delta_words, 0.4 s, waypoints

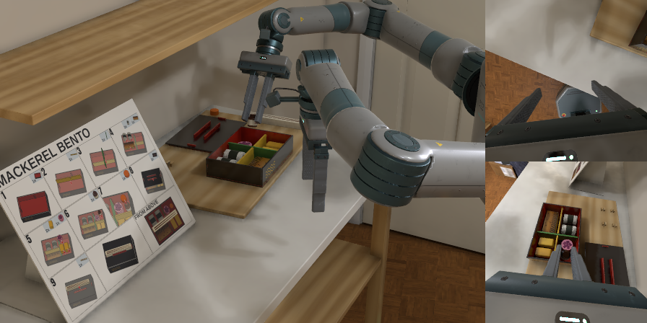R 23 778 1841, -24 79 -57, -92 1 39, 24. L 142 756 1411, 0 100 0, -7 0 100, 128. Base. Camera 880, 0 44 90, 100 0 0

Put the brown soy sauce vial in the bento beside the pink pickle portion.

R left 5 down 5 near 4 tipaway 1 close 3 L right 0 tipaway 0 B500500500
